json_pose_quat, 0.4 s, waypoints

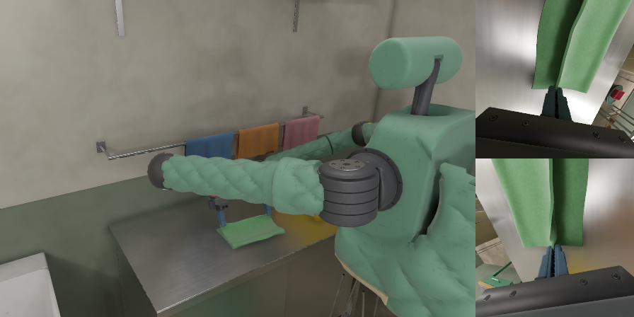R 726 -165 49, -39 5 -92, 91 -11 -40, 4. L 784 60 50, -40 5 -92, -91 12 40, 2. Base. Camera -270 881 948, 70 -60 -40, -64 -77 3
{"right": {"position": [0.726, -0.165, 0.049], "rotation": [0.151, -0.733, -0.649, 0.135], "gripper": 0.004}, "left": {"position": [0.784, 0.060, 0.050], "rotation": [0.136, 0.647, -0.734, -0.154], "gripper": 0.002}, "base": [0.000, 0.000, 0.000]}

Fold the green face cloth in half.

{"right": {"position": [0.729, -0.165, 0.046], "rotation": [0.156, -0.732, -0.649, 0.138], "gripper": 0.001}, "left": {"position": [0.786, 0.060, 0.047], "rotation": [0.136, 0.647, -0.734, -0.155]}}
